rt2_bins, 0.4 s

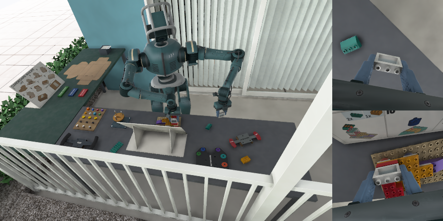R 408 26 86, 0 0 -100, -15 -99 0, 47. L 407 372 92, 0 -1 -100, -24 97 -1, 47. Base. Camera 1332 70 1129, -70 -7 -71, 3 99 -13

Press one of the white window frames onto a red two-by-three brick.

0 127 127 120 129 128 128 169 128 128 128 128 128 128 170 128 128 128
